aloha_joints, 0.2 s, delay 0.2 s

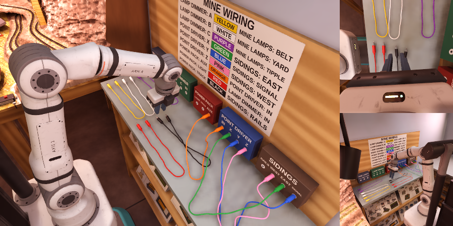R joints -6 6 112 17 64 -97, 473 102 73, -4 26 -96, 100 10 -1, 21. Torso joints 311. Camera 150 -527 727, 36 62 -69, 86 -52 -2
[-0.103, 0.101, 1.948, 0.296, 1.123, -1.696, 0.19, 0.311]

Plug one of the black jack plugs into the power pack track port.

[-0.106, 0.155, 2.034, 0.320, 0.987, -1.743, 0.19, 0.311]
